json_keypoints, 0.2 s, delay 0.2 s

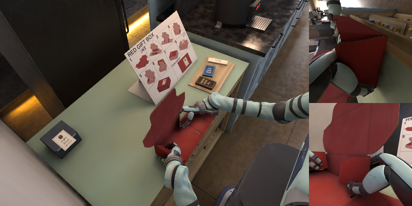R 520 -57 17, 6 86 -50, 82 25 51, 27, tips 19 21 104, 18 61 105, 4 61 105. L 485 102 31, 72 1 -70, -1 100 0, 41, tips 12 -13 104, 18 -70 105, 3 -63 105. Base. Camera 237 406 853, 42 -47 -78, -80 -60 -7
{"right": {"points": [513.5, -160.1, 77.2, 500.7, -62.3, 4.8, 539.5, -50.8, 28.9], "thumb": [19.5, 21.1, 103.7], "index": [17.7, 61.0, 105.4], "middle": [3.7, 60.7, 105.1]}, "left": {"points": [399.5, 101.0, 114.4, 485.1, 132.2, 30.5, 485.8, 71.7, 30.6], "thumb": [12.2, -13.3, 104.2], "index": [17.8, -69.6, 105.3], "middle": [3.2, -63.4, 105.0]}, "base": [0.0, 0.0, 0.000]}

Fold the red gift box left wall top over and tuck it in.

{"right": {"points": [512.1, -160.6, 74.7, 498.5, -63.7, 0.5, 541.2, -50.8, 28.0], "thumb": [12.3, 15.3, 104.4], "index": [18.3, 59.8, 105.2], "middle": [3.7, 59.9, 105.1]}, "left": {"points": [400.7, 101.1, 106.4, 486.3, 120.1, 22.5, 486.8, 84.4, 22.5], "thumb": [13.6, -33.8, 99.7], "index": [17.3, -56.7, 103.8], "middle": [3.2, -56.9, 103.5]}}
